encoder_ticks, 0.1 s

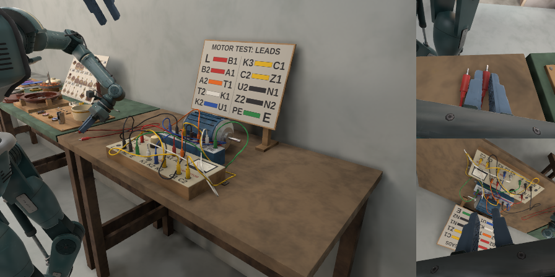R joints 124 58 -84 109 113 -87 -25, 427 -195 468, 35 34 -87, -93 19 -31, 20. L joints 70 80 -114 107 112 -82 42, 166 348 39, -68 -32 -65, -42 91 0, 11. Torso joints 453. Base. Camera 556 -858 456, 11 92 -37, 99 -11 0
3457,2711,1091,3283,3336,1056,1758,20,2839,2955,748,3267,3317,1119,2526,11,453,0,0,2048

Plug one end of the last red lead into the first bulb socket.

3457,2711,1091,3283,3336,1056,1758,20,2910,3064,811,3415,3261,1069,2621,0,453,0,0,2048
